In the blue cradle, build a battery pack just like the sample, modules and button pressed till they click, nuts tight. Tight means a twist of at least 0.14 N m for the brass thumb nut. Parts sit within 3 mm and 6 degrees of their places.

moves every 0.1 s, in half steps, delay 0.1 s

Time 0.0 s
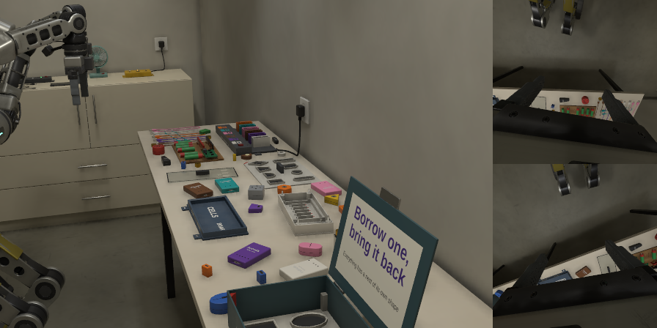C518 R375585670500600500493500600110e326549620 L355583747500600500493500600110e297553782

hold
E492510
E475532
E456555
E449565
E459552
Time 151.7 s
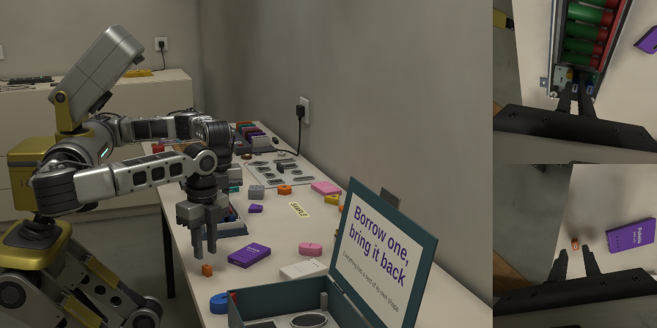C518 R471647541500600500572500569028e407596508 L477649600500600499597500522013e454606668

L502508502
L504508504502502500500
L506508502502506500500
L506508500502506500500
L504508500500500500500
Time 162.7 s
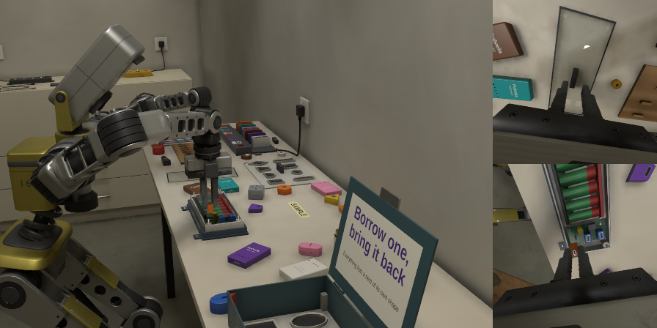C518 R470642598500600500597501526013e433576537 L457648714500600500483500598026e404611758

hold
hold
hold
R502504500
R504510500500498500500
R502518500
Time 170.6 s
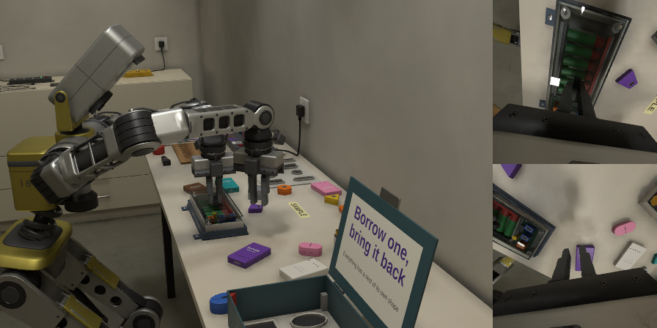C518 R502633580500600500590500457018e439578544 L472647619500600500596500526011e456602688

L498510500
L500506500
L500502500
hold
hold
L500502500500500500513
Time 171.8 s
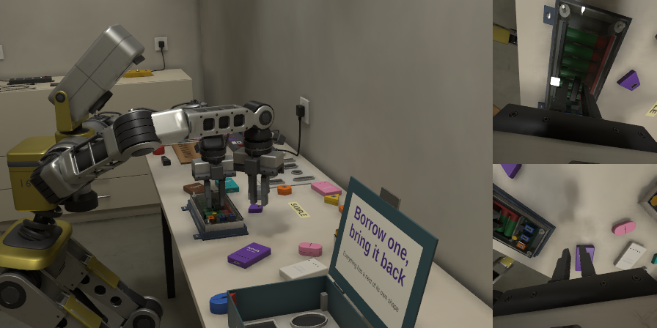C518 R502633580500600500590500457018e439578544 L473649619500600500596500526024e456603688

L500442500500456500500
L500442500500438500500
L500454500500438500500e492464494
L500472500500454500500
L500486500500474500500
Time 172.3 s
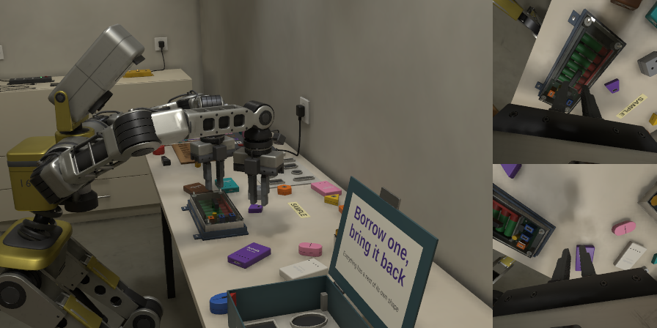C518 R502633580500600500590500457018e439578544 L473635619500600500579500561024e454595687

L500494498500488500500
hold
L500500500
hold
hold
B497500503
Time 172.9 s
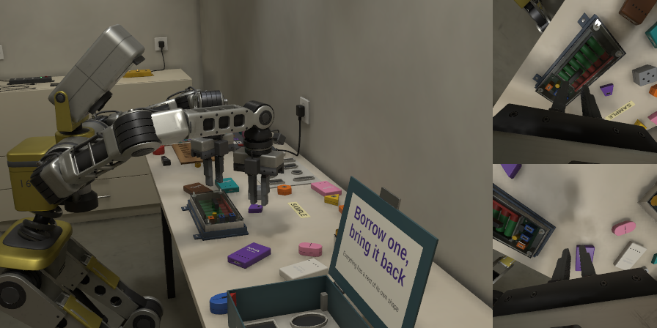C518 R502633580500600500590500457018e439578544 L473633619500600500571500571024e454594687

B490500510
B479500521
B468499533
R498498502 L498498502 B458498543
B450498551
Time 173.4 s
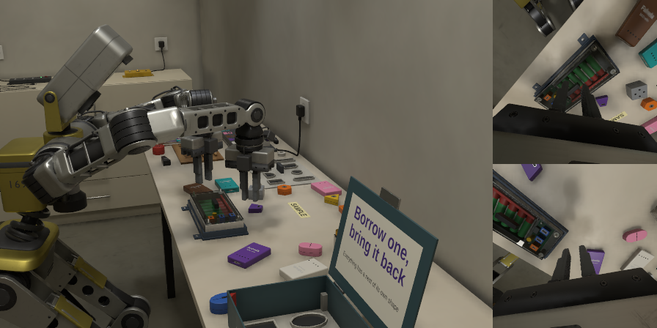C518 R495634590500600500593501464018e436578548 L463633626500600500565500576024e442594691

R500500502 B443497558
B438496564
L498500500 B435496567
R500498500 B434496568
B435496568
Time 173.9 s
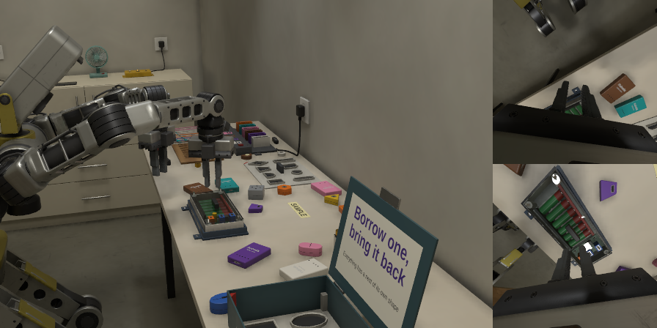C518 R468634617499600500599501486018e422578562 L429633644500600500546500589024e396594703

B437496565
B441496561
B447497555
B455498547
R501502498 B464499537
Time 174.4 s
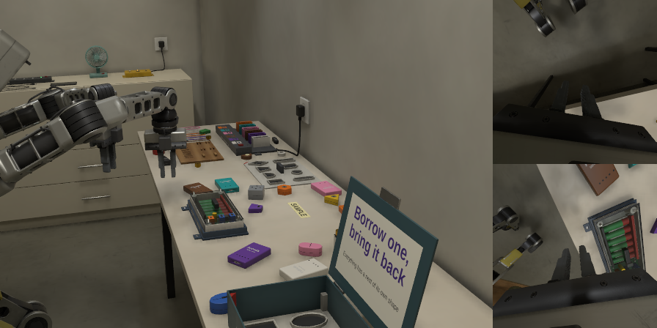C518 R437633636500600500600500510018e404578572 L392633654500600500524500597024e345594703

B474499527
L503500499 B485499516
R503502499500500500500 B496500507
L503502499 B506500505
B514500510
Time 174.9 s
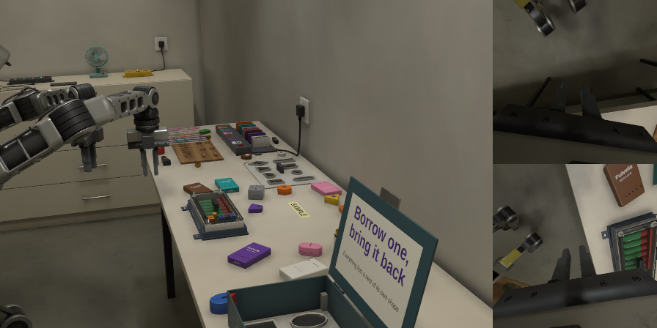C518 R427633641500600500599500517018e397578575 L381633655500600500517500599024e326594700

B522501517
R500500500 B530501524
R501500503 B538501531
B545501537
B551502541
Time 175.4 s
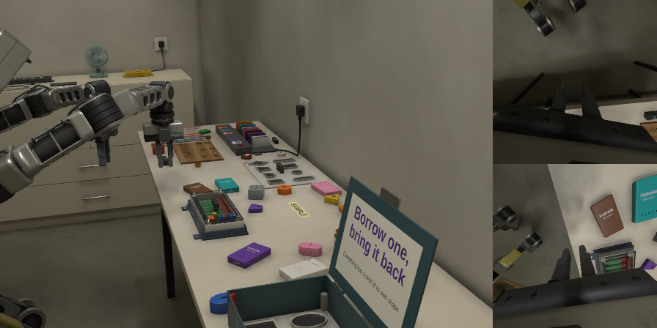C518 R436633662500600500597500525018e409578591 L389633672500600500509500600024e330594711

L499500502 B557503545
B561503549
L500500503 B565503553
B568503555
R499500501 B570504556
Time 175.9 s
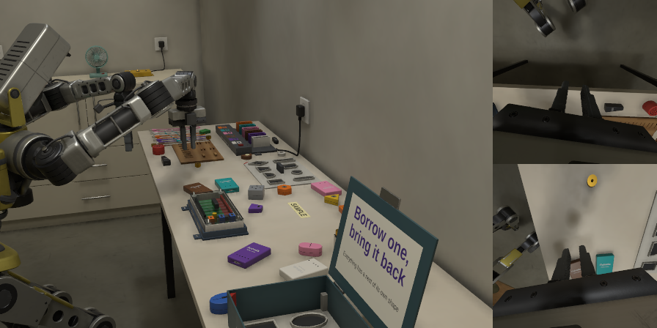C518 R449633715500600500590500545018e439578643 L401633716500600500488500599024e336594743

B570504556
R498500501 B569504556
B568504555
B566503553
B562503551
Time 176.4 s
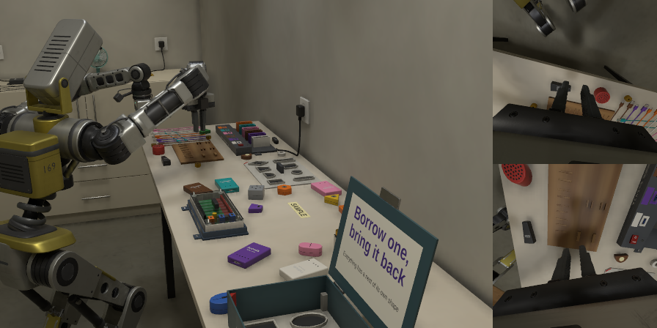C518 R452633766500600500579500561018e454578688 L404633757500600500469500595024e335594769

B558503547
B553502542
B546501537
R501500497 B539501532
B532501527
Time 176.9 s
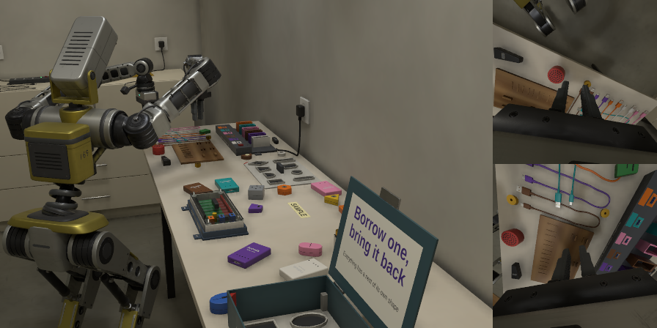C518 R446634809500600500568500573018e461578735 L400633793500600500454500589024e330594794

B525501520
L501500497 B516500513
R501498497 B507500506
hold
hold
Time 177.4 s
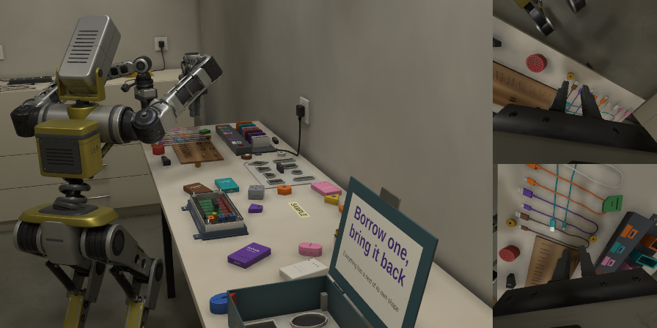C518 R442634822500600500564500577018e462578753 L398633804500600500449500586024e327594803

hold
hold
L509516502500494500500
L519536501500488500500
L525556501500486500500
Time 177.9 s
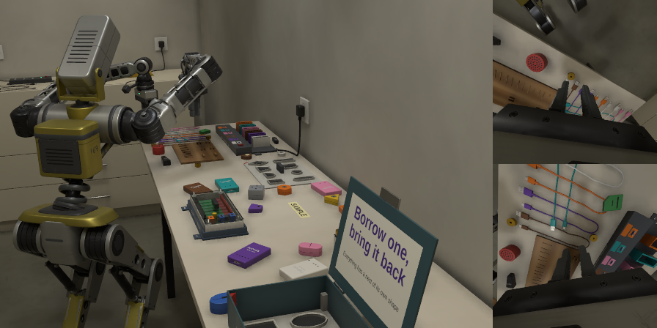C518 R442633822500600500564500577018e462578753 L399636804500600500447500585024e328594803

L523564501500486500500
L515548500
L504524501500496500509
L500508500
hold
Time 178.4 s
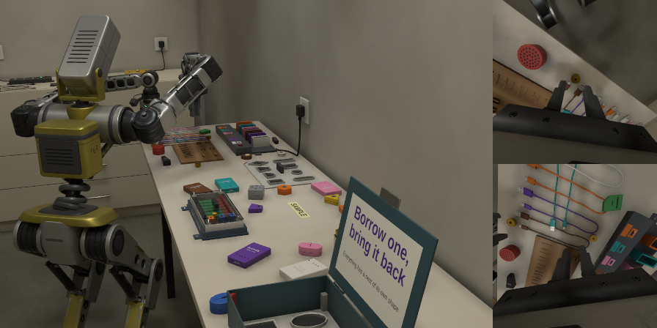C518 R442633822500600500564500577018e462578753 L403647804500600500440500580033e331601803

hold
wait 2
L500510500
L498522501
L498538501
L499544502
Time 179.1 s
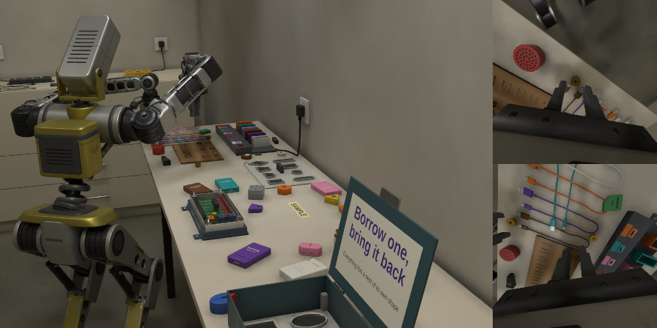C518 R443633822500600500564500577018e462578753 L403651804500600500440500580033e331602804

L498538501
L500526500e496504501
L500516500
L500508500
hold
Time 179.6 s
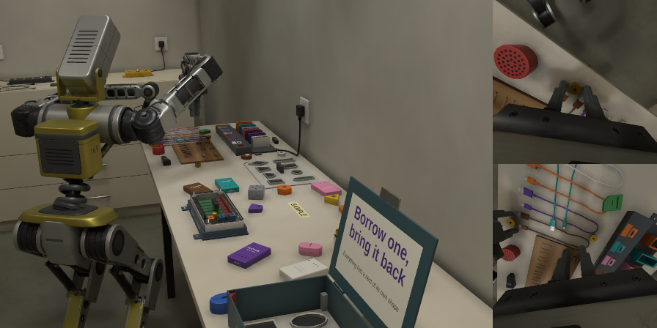C518 R443633822500600500564500577018e462578753 L403658804500600500440500580033e330605804

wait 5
L502500499
hold
hold
hold
L500500500500500500467
hold
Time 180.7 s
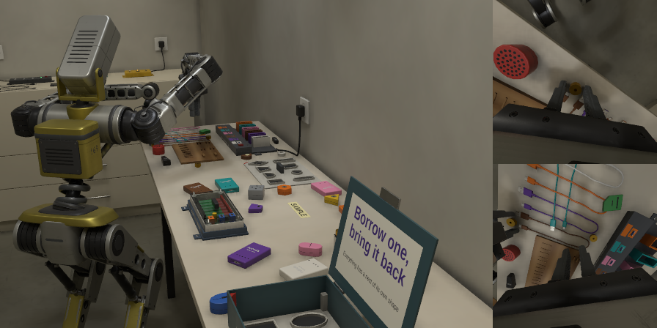C518 R442633822500600500564500577018e462578753 L403659804500600500440500580033e331606804

hold
hold
R505504503500504500500 L500492500
R515512508500512500500 L500476500
R532524517500528500500 L500450500500492500500
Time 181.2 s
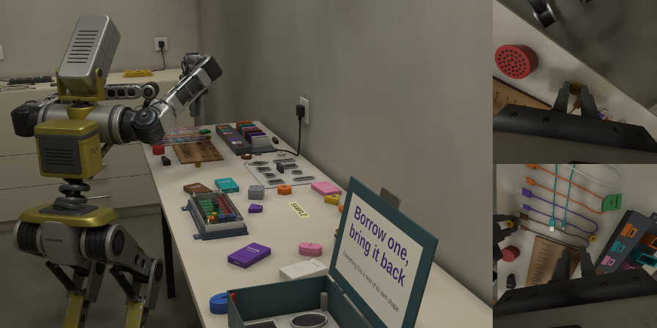C518 R444635823500600500567500574018e462579753 L403656804500600500440500580020e331605804

R552538528500544500500 L500422500500476500500
R553548530500544500500 L500422500500452500500
R537552520500530500500 L500448500500424500500
R519542509499516498515 L500470500500408500500e500474494
R507524504 L500478500500404500500e500474494
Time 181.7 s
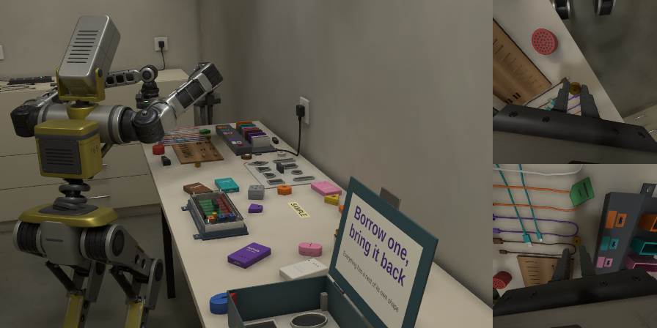C518 R454645828500600499586501551019e462585757 L403641804500600500411500546020e331597803

R501508502 L500480500500402500500e500478494
R500502500502500499500 L500480500500402500500e500480494
L500480500500402500500e500480494
L500478500500404500500e500478492
L500482500500414500500e500478492
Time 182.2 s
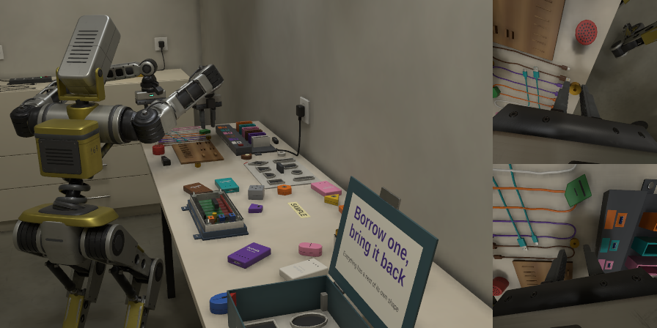C518 R455647829500600500587500549033e462586757 L403636804500600500409500458020e331591801

L500486500500430500500
L500490500500452500500
L500494500500474500500
L500498500500488500500
hold
